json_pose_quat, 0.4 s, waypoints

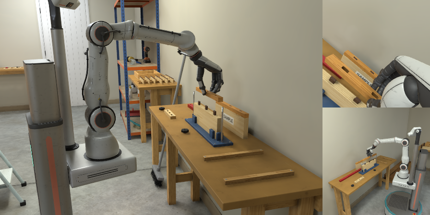R 631 -32 226, 0 -1 -100, 99 -17 0, 18, tips 22 45 176, 30 85 178, 6 83 178, -18 80 173, -39 81 155. Base. Camera -255 -1187 511, 45 86 -25, 88 -47 -2
{"arm": {"position": [0.631, -0.032, 0.226], "rotation": [0.006, 0.764, 0.646, -0.004], "gripper": 0.018, "thumb": [0.022, 0.045, 0.176], "index": [0.030, 0.085, 0.178], "middle": [0.006, 0.083, 0.178], "ring": [-0.018, 0.080, 0.173], "little": [-0.039, 0.081, 0.155]}, "base": [0.000, 0.000, 0.000]}

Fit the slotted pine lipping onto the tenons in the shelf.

{"arm": {"position": [0.633, -0.012, 0.183], "rotation": [0.003, 0.763, 0.647, 0.000], "gripper": 0.003, "thumb": [0.022, 0.078, 0.164], "index": [0.029, 0.065, 0.171], "middle": [0.006, 0.076, 0.174], "ring": [-0.017, 0.074, 0.170], "little": [-0.039, 0.082, 0.155]}}
